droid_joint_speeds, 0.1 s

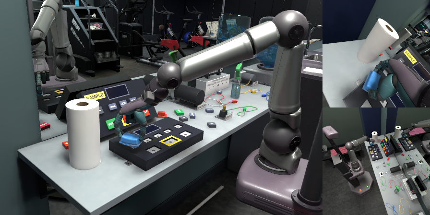R joints -58 12 -23 104 -17 32 34, 469 282 93, 0 0 -100, 97 25 0, 53, tips 16 13 125, 24 81 125, 6 81 125, -10 41 61, -21 40 55. Torso joints 476. Base. Camera -30 942 514, 48 -80 -36, -85 -53 5

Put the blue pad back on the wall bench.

[0.29, 0.33, 0.56, -0.35, 0.51, -0.11, -0.91, 0.62, 0.000, 0.000, 0.000, 0.000, 0.000, 0.000, 0.008, -0.011, -0.001, 0.000, 0.000, 0.000, 0.000, 0.000, 0.000, 0.000, 0.000, 0.000, 0.00]
